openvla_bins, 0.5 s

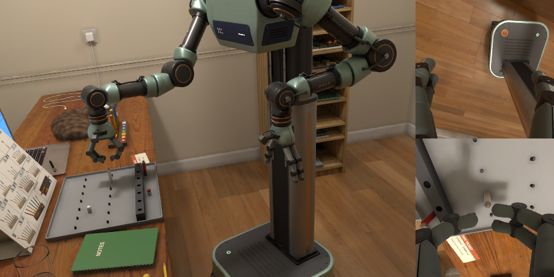R -349 78 1366, 9 91 41, -100 9 2, 16, tips 0 -17 130, 12 16 131, -12 16 131. L 231 90 1213, 9 91 40, -47 -32 82, 126, tips 0 75 145, 12 -74 147, -12 -74 147. Base. Camera 1429, -9 -91 -40

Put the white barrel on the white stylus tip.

128 143 136 128 128 128 33 128 128 128 128 128 128 128 128 128 127 128 128 128 128 128 255 128 128 128 128 128 128 128 128 128 128 128 128
